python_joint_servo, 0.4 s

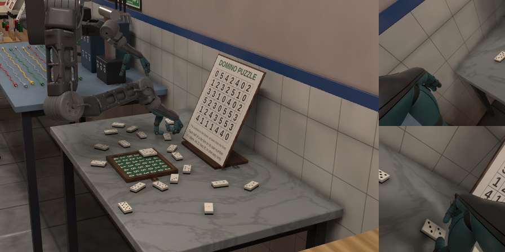R joints -6 21 -40 111 -14 -66 47, 395 -93 17, -1 -1 -100, 100 3 -1, 18, tips 17 24 107, 17 71 108, 7 43 74, -10 40 66. L joints -58 41 24 144 26 -53 26, 295 352 155, 0 0 -100, -100 0 0, 96, tips 15 12 123, 21 -106 124, 4 -106 125, -13 -107 122. Torso joints 425. Camera 166 -2021 755, 15 93 -34, 99 -15 2
right.servo_j([-0.103, 0.366, -0.694, 1.934, -0.245, -1.152, 0.815])
right.gripper.move(0.018)
right.move_thumb(0.017, 0.024, 0.107)
right.move_index(0.017, 0.071, 0.108)
right.move_middle(0.007, 0.043, 0.074)
right.move_ring(-0.010, 0.040, 0.066)
left.servo_j([-1.008, 0.724, 0.418, 2.510, 0.459, -0.926, 0.461])
left.gripper.move(0.096)
left.move_thumb(0.015, 0.012, 0.123)
left.move_index(0.021, -0.106, 0.124)
left.move_middle(0.004, -0.106, 0.125)
left.move_ring(-0.013, -0.107, 0.122)
torso.move(0.425)

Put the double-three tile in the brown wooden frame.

right.servo_j([-0.096, 0.333, -0.711, 1.872, -0.277, -1.119, 0.832])
right.move_thumb(0.017, 0.023, 0.106)
right.move_ring(-0.010, 0.040, 0.065)
